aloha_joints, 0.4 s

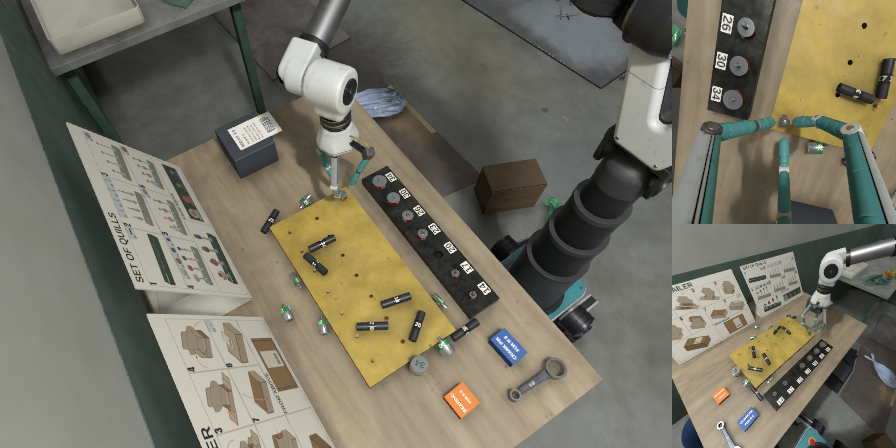R joints 98 73 -119 100 -89 68 -136, 438 -373 77, -2 4 -100, 95 -30 -3, 29, tips 0 -21 199, 18 10 199, -18 11 200. Torso joints 430. Base. Camera 765 130 946, -25 -43 -87, -82 57 -4
[1.709, 1.272, -2.079, 1.753, -1.560, 1.183, -2.377, 0.16, 0.000, -0.021, 0.199, 0.018, 0.010, 0.199, -0.018, 0.011, 0.200, 0.430, 0.000, 0.000, 0.000]

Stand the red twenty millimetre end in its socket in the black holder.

[1.709, 1.257, -2.088, 1.774, -1.615, 1.181, -2.364, 0.17, 0.000, -0.021, 0.199, 0.018, 0.010, 0.200, -0.018, 0.010, 0.199, 0.430, 0.000, 0.000, 0.000]
